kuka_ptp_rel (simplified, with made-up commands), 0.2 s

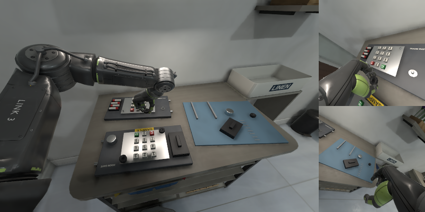R joints 133 90 -92 122 93 -94 32, 351 -384 235, -1 0 -100, 100 0 -1, 28, tips 15 17 124, 15 77 125, 6 43 74, -10 40 66, -21 39 60. L joints 112 22 -112 97 84 -102 136, 500 149 88, 0 -1 -100, -39 -92 1, 19, tips 16 -30 124, 24 -64 125, 6 -64 125, -10 -43 56, -22 -42 51. Torso joints 291. Base. Head 10 41. Camera 104 13 469, 75 14 -65, 18 -98 0

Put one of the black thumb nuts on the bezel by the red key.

R: GRIP(28.4)
L: PTP_REL {A1 0.83, A2 1.80, A3 -5.21, A4 -9.08, A5 7.22, A6 -2.71, A7 7.73}
L: GRIP(4.6)
